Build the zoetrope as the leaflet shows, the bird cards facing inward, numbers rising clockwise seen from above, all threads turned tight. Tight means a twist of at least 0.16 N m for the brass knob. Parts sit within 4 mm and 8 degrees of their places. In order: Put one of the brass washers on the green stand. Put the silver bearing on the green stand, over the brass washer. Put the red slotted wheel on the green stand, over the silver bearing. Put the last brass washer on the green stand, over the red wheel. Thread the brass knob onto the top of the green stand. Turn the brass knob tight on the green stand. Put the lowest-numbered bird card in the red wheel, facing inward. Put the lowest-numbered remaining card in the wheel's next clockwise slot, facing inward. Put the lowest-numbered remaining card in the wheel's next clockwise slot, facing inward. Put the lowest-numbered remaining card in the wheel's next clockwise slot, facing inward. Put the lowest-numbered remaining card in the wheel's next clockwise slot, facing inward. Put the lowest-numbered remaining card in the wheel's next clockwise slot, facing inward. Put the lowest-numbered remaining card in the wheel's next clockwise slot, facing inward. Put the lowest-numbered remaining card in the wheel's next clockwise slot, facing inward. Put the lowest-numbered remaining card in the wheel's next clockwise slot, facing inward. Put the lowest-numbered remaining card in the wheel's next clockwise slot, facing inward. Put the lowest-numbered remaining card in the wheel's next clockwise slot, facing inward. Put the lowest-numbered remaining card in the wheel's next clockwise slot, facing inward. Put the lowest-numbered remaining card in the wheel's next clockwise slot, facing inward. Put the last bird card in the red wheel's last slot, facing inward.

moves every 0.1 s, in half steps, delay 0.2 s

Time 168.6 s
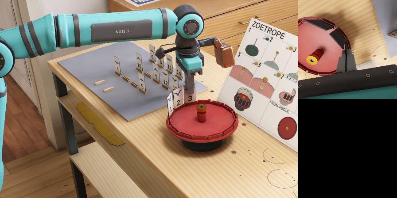C531 R516697585500600500473500596001

hold
hold
R498492500
R496472501
R496448501
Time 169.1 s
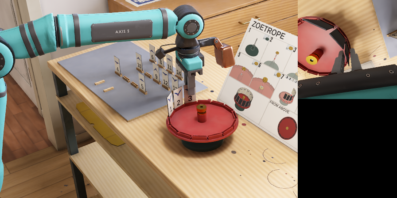C531 R516697585500600500472500596016

R492416508500504500500
R483402522500508500500
R458422559500520500500
R433460593500530500500
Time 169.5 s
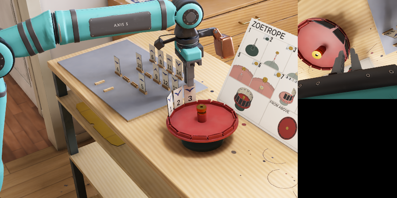C531 R516687585500600500474500596016

R418496617500542500500
R413514624500548500500
R411522625500552500500
R411524625502554500500
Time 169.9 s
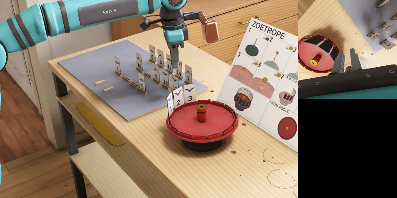C531 R504681602500600500493500600016

R411526625502558500500
R413524622502560500500
R413526624502560500500
R413524624502558502500
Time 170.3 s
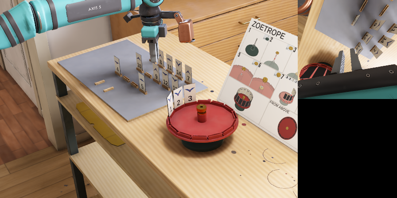C531 R490685621500600500523500597016

R413526624502558502500
R413526622500556502500
R413526622500552500500
R414526620500548500500
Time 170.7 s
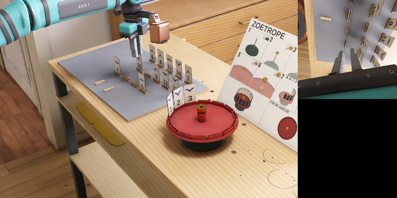C531 R473690646500600500561500580016

R422528610502540500500
R433532595502532502500
R452536568502520502500
R470536540
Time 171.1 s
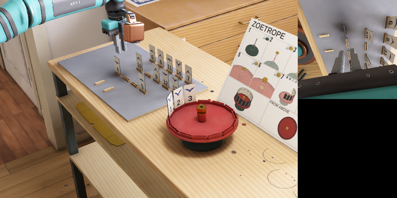C531 R460695665501600499579500561016

R487524517
hold
hold
hold
